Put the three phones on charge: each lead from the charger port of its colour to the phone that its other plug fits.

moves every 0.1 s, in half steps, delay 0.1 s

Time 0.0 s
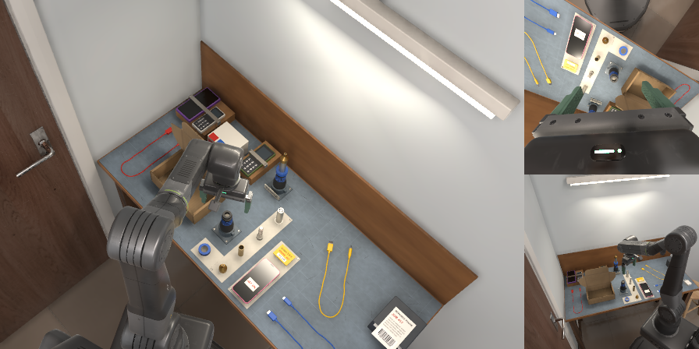C561 R500847411500600500403500523110e462743340

hold
B504503500
B514511500
B526522500
R497502506 B535530500
B539532500
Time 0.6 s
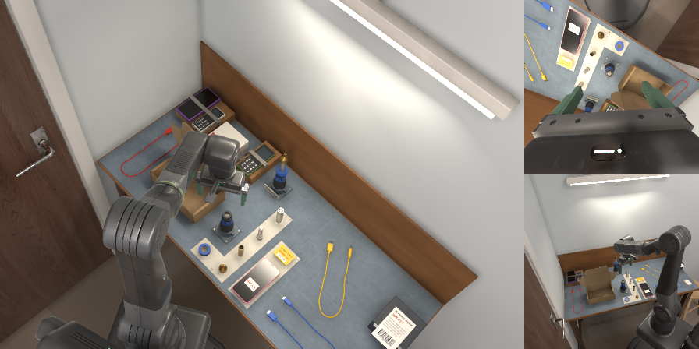C561 R495847422500600500403500523110e456743351

B536529500
B528523500
B516513500
hold
hold
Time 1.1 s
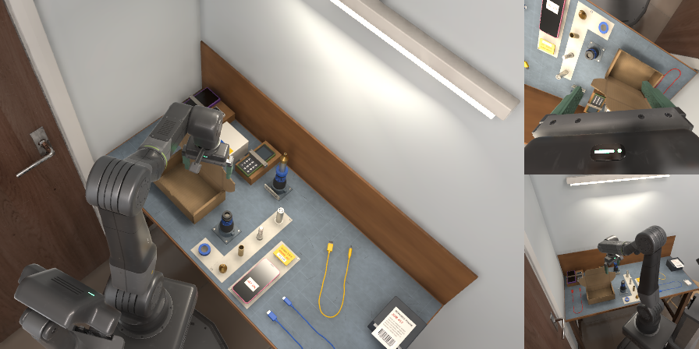C561 R487847437500600500403500523110e449743366

hold
hold
hold
hold
hold
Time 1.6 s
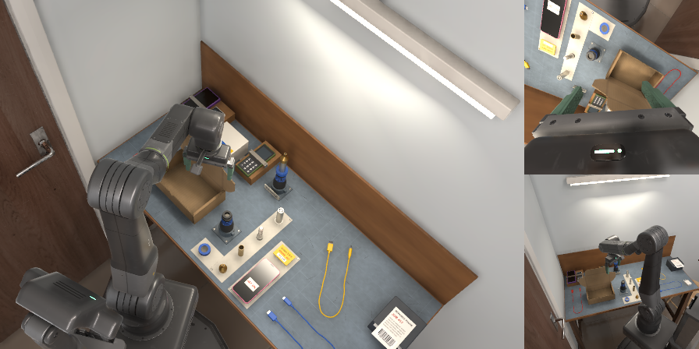C561 R488847436500600500403500523110e450743365

R488518502500488500460
R472540508500474500460
R457564514500460500460
R446580517500448500500
R440590518500442500500
